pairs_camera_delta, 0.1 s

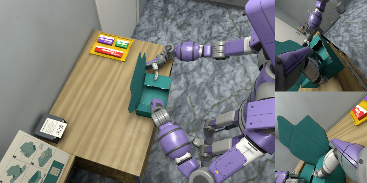R 60 -74 1237, -12 91 -40, -99 -6 15, 62, tips 15 8 125, 21 86 125, 4 85 125, -13 85 121. L 88 107 1166, -24 40 89, -19 88 -44, 50, tips 15 -16 124, 24 -82 126, 6 -79 125, -10 -40 66. Base. Camera 1994, -2 -47 -88

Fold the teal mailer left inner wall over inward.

R: position x=+1 y=+5 z=+9 rotation rx=+0.0 ry=-1.0 rz=+0.6 grip=-15 thumb thumb_x=-19 thumb_y=+9 thumb_z=-3 index index_x=+0 index_y=-1 index_z=+0 middle middle_x=+0 middle_y=+0 middle_z=+0 ring ring_x=+0 ring_y=+1 ring_z=+0 | L: position x=-1 y=+7 z=+10 rotation rx=-7.8 ry=-4.6 rz=-0.2 grip=-1 thumb thumb_x=+0 thumb_y=+0 thumb_z=+0 index index_x=+0 index_y=+2 index_z=-1 middle middle_x=+0 middle_y=+1 middle_z=+0 ring ring_x=+0 ring_y=+0 ring_z=+0 | base forward=+0 left=+0 turn_left=+0.0
